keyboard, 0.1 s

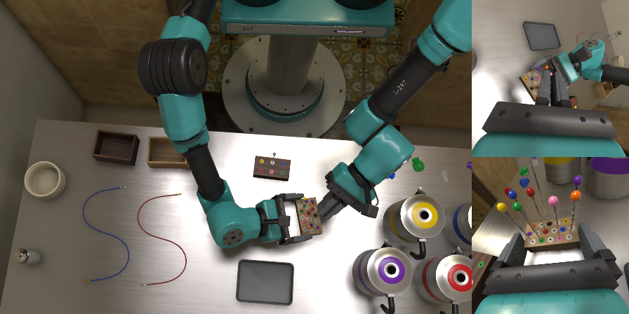R 149 1196 181, 93 34 15, 16 0 -99, 90. L 191 1083 182, -62 56 -55, -78 -38 50, 6. Camera 1230, -1 96 27, 100 1 0

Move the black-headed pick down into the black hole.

R> x8 L> f2 x2
